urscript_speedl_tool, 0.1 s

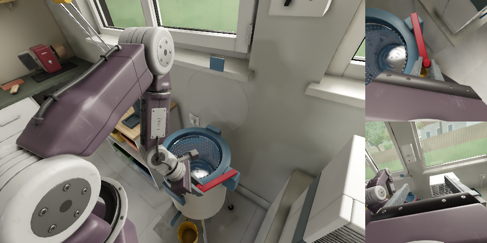R 2 86 -258, 57 13 81, 82 0 -57, 110. L -13 592 268, 42 91 1, 1 1 -100, 24. Camera 1438, -8 68 73, 99 12 0

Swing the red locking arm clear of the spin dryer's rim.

speedl(in_tool([0.001, 0.008, 0.009, 0.00, 0.00, 0.00]), a=5) # right
rq_move(0) # right
speedl(in_tool([0.030, 0.058, 0.012, 0.10, 0.00, -0.16]), a=5) # left
rq_move(210) # left
